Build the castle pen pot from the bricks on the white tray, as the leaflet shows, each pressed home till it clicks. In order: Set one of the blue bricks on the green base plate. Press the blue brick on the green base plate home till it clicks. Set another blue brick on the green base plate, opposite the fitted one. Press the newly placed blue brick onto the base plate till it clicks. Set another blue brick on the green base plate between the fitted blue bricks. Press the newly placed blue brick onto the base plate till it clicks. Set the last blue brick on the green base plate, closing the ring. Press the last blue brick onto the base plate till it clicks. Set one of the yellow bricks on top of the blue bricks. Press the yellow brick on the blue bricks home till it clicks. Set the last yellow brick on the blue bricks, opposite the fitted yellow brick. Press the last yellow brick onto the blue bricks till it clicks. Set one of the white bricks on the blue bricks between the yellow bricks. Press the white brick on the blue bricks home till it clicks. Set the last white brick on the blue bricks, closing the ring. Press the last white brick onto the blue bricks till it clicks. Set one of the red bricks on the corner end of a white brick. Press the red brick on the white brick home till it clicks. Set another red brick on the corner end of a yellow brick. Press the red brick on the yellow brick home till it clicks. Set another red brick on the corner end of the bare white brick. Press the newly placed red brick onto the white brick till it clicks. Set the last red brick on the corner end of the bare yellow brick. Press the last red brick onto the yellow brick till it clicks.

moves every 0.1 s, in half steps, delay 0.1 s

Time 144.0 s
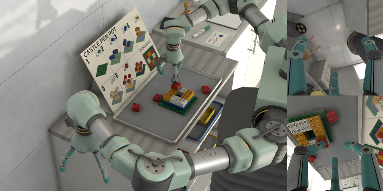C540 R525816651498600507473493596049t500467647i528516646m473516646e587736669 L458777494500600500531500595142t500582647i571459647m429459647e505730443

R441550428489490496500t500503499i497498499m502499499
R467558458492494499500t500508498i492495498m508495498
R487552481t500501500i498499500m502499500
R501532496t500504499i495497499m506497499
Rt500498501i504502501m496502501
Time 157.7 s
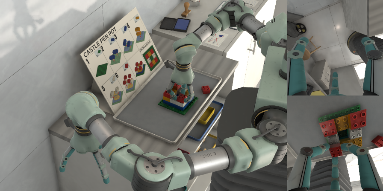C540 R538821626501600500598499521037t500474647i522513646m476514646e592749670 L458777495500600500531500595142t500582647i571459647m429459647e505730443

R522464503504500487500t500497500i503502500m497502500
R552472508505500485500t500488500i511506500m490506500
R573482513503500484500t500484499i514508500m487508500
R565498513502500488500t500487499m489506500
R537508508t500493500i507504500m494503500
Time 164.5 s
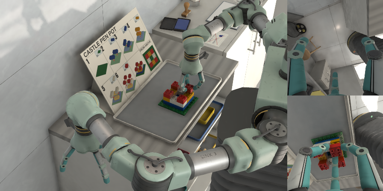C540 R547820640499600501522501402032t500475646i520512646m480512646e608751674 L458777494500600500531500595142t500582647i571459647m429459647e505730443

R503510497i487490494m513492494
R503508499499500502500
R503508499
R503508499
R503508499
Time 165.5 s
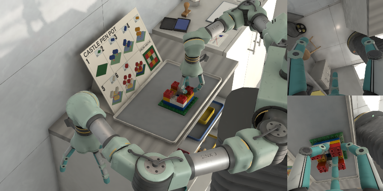C540 R547823640498600501522501403032t500474646i521511646m480511645e609752674 L458777494500600500531500595142t500582647i571459647m429459647e505730443

R503492499t500501500i499500500m500500501
R502484501496500499500t500499500i501501500m499501500
R501476498494500498500t500498500i502501500m498501500
R502466492490500497500t500497499i503501499m497502499
R507464479487498496500t500492500i508505500m492504500
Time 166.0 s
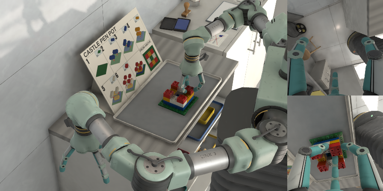C540 R547820639499600498522498403038t500471646i523513646m478513646e609751674 L458777495500600500531500595142t500582647i571459647m429459647e505730443

R513472452485500495500t500484500i515509500m485509500
R518482430485500495500t500487501m487508501
R515496440489500496500
R509508465t500498500m496502500
R504520489i501501500
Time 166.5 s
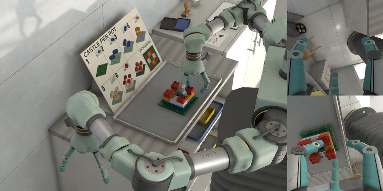C540 R550817629502599488522488403071t500456647i538521646m463522647e607752673 L458777494500600500531500595142t500582647i571459647m429459647e505730443

R503524497
R502526501
R504526501
R504524499t500498501
Rt500496502
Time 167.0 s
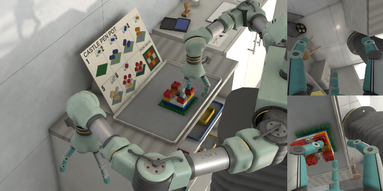C540 R550820629501599490522490403069t500459645i538522646m462522646e607753673 L458777494500600500531500595142t500582647i571459647m429459647e505730443

hold
Rt500495503
Rt500494503
R505518497t500493503
R506506496
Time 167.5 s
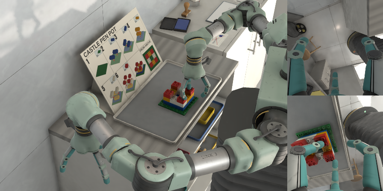C540 R550820629501600492522492403069t500459646i538522646m462522646e607753673 L458777494500600500531500595142t500582647i571459647m429459647e505730444

R507492492t500492503
R504480493
R504466495
R503446497
R506426496t500503499
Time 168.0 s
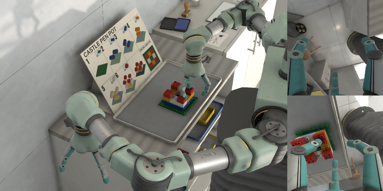C540 R550814628502599488522488403075t500451648i538522646m462522646e607751673 L458777495500600500531500595142t500582647i571459647m429459647e505730443

R509404492t500504498
R512392483t500504498
R521388467t500502499
R533398450
R541416440
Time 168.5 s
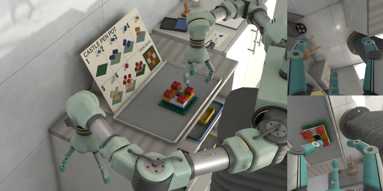C540 R553794623502599488522488403072t500456646i538522646m462522646e606743674 L458777495500600500531500595142t500582647i571459647m429459647e505730443

R540438441e472472495
R530462459
hold
hold
hold
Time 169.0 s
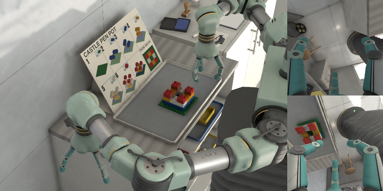C540 R558786615502599488522488403071t500456646i538522646m462522646e603739673 L458777494500600500531500595142t500582647i571459647m429459647e505729443

hold
hold
hold
hold
hold
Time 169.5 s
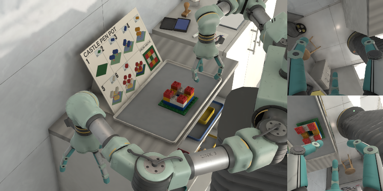C540 R558786615503599488522488403071t500456646i538522646m462522646e603739673 L458777494500600500531500595142t500582647i571459647m429459647e505729443

hold
hold
hold
hold
hold
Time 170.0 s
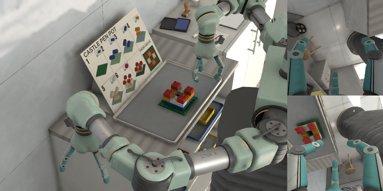C540 R558786615503599488522488403071t500456646i538522646m462522646e603739673 L458777494500600500531500595142t500582647i571459647m429459647e505729443

done
